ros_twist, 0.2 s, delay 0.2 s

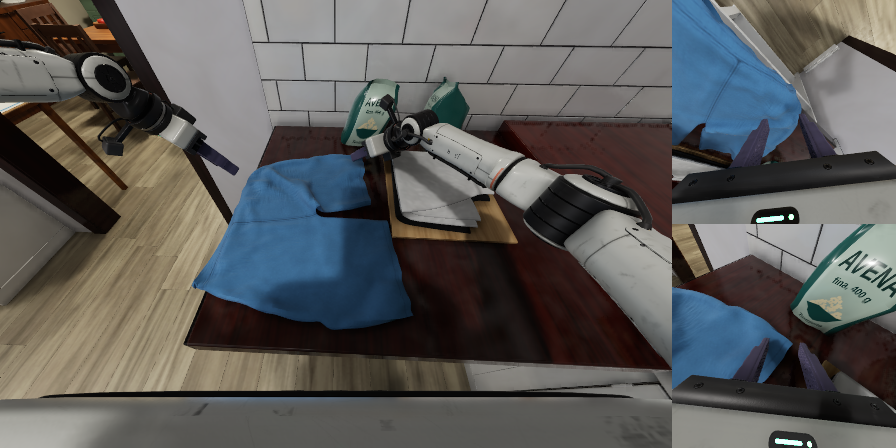R 771 -87 896, 64 36 -68, 49 -87 0, 55. L 623 287 965, 38 -27 -88, 57 82 0, 56. Base. Head 0 52. Camera 145 0 1321, 62 0 -78, 0 -100 0

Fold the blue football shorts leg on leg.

right_twist: {linear: {x: 0.016, y: 0.009, z: -0.039}, angular: {x: 0.00, y: 0.00, z: 0.00}}
right_gripper: {position: 0.055}
left_twist: {linear: {x: 0.000, y: 0.000, z: 0.000}, angular: {x: 0.00, y: 0.00, z: 0.00}}
left_gripper: {position: 0.056}
cmd_vel: {linear: {x: 0.000, y: 0.000}, angular: {z: 0.00}}
head: {pan: 0.00, tilt: 0.00}
